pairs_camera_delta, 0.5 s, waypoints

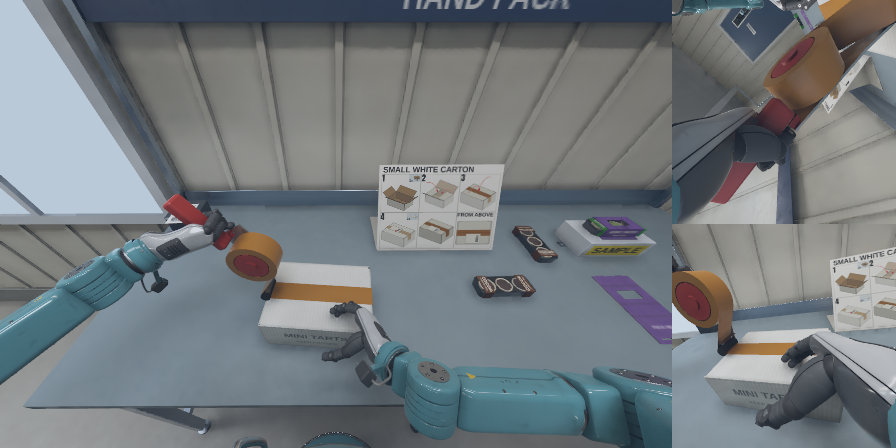R -8 232 480, -76 39 52, 18 -64 74, 79, tips 15 0 125, 21 94 126, 5 94 125. L -252 -29 486, 19 -67 72, -95 7 32, 0, tips 39 -75 93, 19 -32 88, 7 -30 74. Base. Head 0 42. Camera 619, 0 -74 -67

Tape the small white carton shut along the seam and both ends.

R: position x=+0 y=+5 z=+4 rotation rx=-1.5 ry=+0.4 rz=-0.1 grip=-1 thumb thumb_x=+0 thumb_y=+0 thumb_z=+0 index index_x=+0 index_y=+0 index_z=+0 middle middle_x=-5 middle_y=-1 middle_z=+0 | L: position x=-68 y=+18 z=+25 rotation rx=-0.9 ry=+8.5 rz=-10.4 thumb thumb_x=+0 thumb_y=-14 thumb_z=-18 index index_x=+0 index_y=+3 index_z=-3 middle middle_x=+0 middle_y=-2 middle_z=-5 | base forward=+0 left=+0 turn_left=+0.0
